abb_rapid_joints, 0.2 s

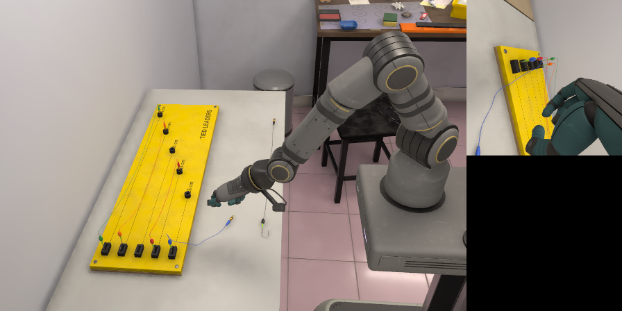R joints -38 26 -26 127 31 -20 -42, 512 43 123, 25 -40 -88, 94 33 12, 7, tips 15 25 90, 15 54 91, 5 36 62. Torso joints 590. Base. Camera 376 853 935, 10 -77 -63, -99 -10 -4
MoveAbsJ [-37.9,26.3,-26.2,127.1,30.9,-19.9,-41.9], vmax, fine, tool0;
g_MoveTo 7.1;
Set_thumb [14.6,25.2,90.4];
Set_index [14.7,53.6,91.3];
Set_middle [5.3,36.2,62.0];
Set_torso [590.4];
Set_base [0.0,0.0,0.0];

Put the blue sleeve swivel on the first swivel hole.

MoveAbsJ [-35.4,28.2,-26.9,126.2,41.0,-16.0,-34.7], vmax, fine, tool0;
g_MoveTo 7.5;
Set_thumb [14.7,25.3,90.4];
Set_index [14.3,53.4,91.2];
Set_middle [5.2,36.3,62.2];
Set_base [0.0,-0.1,0.0];
